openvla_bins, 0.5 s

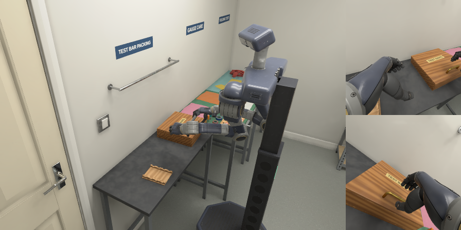R 185 37 1779, -37 71 60, -81 -56 17, 49, tips 15 15 124, 21 79 126, 4 79 126, -12 80 122, -27 82 110. L 52 107 1493, 18 45 87, 85 37 -37, 80, tips 15 0 124, 21 -94 125, 3 -94 125, -13 -94 122, -27 -95 107. Base. Camera 1831, 1 -88 -48

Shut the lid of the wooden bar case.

139 108 113 124 131 122 176 128 123 128 128 132 128 128 133 128 128 133 128 129 131 128 128 128 128 128 128 128 211 128 128 128 128 128 128 128 128 128 128 128 128 128 128 128 128 128 128
